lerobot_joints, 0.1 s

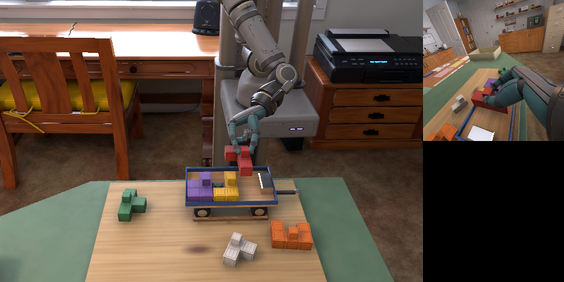R joints 87 30 93 138 66 -66 11, 484 -116 1012, 83 -4 -56, -6 -100 0, 3, tips 13 25 104, 13 50 105, 5 32 59. Torso joints 531. Camera 1154 -256 1519, -81 8 -58, 9 100 2
{"j1.pos": 87.5, "j2.pos": 30.2, "j3.pos": 93.3, "j4.pos": 137.9, "j5.pos": 65.6, "j6.pos": -65.8, "j7.pos": 10.8, "grip.pos": 4, "thumb_x.pos": 12.7, "thumb_y.pos": 25.1, "thumb_z.pos": 104.5, "index_x.pos": 13.1, "index_y.pos": 50.4, "index_z.pos": 105.3, "middle_x.pos": 5.1, "middle_y.pos": 31.6, "middle_z.pos": 58.7, "t1.pos": 530.7}

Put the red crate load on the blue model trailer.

{"j1.pos": 84.7, "j2.pos": 30.5, "j3.pos": 90.4, "j4.pos": 137.4, "j5.pos": 66.0, "j6.pos": -66.1, "j7.pos": 11.3, "grip.pos": 0, "thumb_x.pos": 13.8, "thumb_y.pos": 38.1, "thumb_z.pos": 99.9, "index_x.pos": 14.9, "index_y.pos": 38.2, "index_z.pos": 100.9, "middle_x.pos": 5.0, "middle_y.pos": 31.7, "middle_z.pos": 58.9, "t1.pos": 530.7}
